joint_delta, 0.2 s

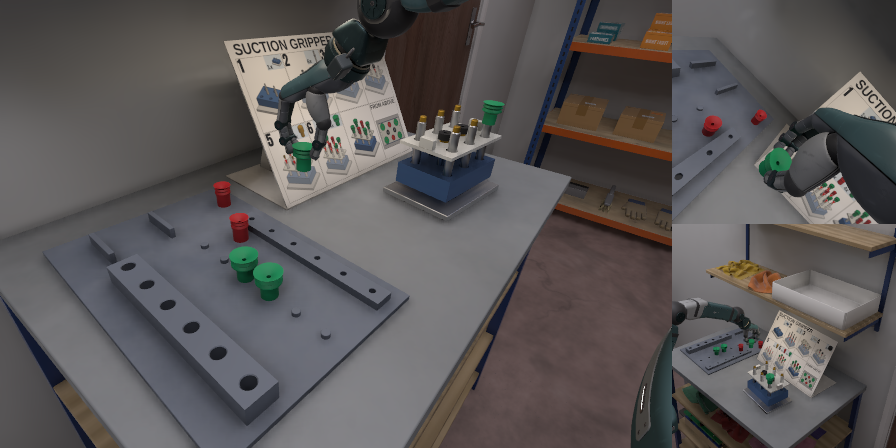R joints -10 22 94 27 0, 660 124 136, 1 0 -100, 98 17 1, 28, tips 16 25 124, 24 67 125, 6 68 125. Torso joints 480. Base. Camera 224 507 365, 57 -62 -54, -71 -70 5

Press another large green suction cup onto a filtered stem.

R553465525515497485t502525492i498486496m500487496
